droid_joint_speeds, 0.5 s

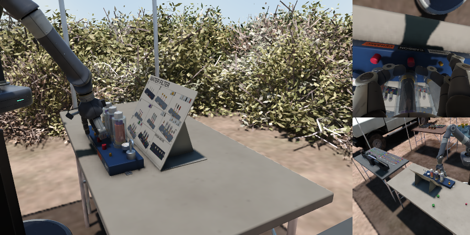R joints 11 37 34 122 -33 24 -113, 499 200 70, 7 20 -98, -85 52 5, 21, tips 0 -25 157, 30 97 175, 0 19 159, -30 97 175. Torso joints 853. Base. Camera 1301 -676 518, -42 85 -31, 90 43 -2

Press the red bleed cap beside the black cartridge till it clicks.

[0.00, 0.00, 0.01, 0.00, 0.00, 0.01, 0.00, 0.90, 0.000, 0.010, 0.001, 0.000, 0.039, -0.029, 0.000, -0.008, 0.000, 0.000, 0.040, -0.029, 0.000, 0.000, 0.000, 0.000]
